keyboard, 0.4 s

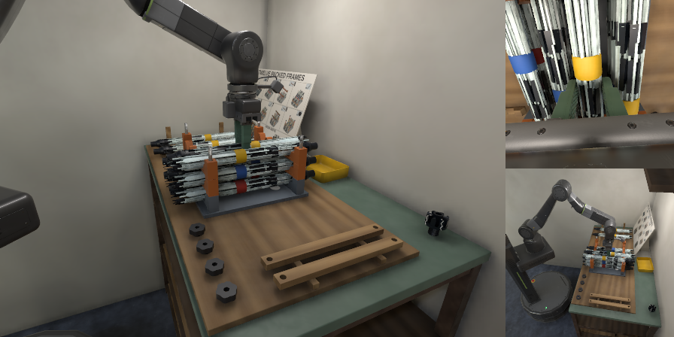R -23 213 679, 0 100 0, 41 0 -91, 31. Base. Camera 343, 0 37 93, 100 -1 0

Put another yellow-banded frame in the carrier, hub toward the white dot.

> r4 z15
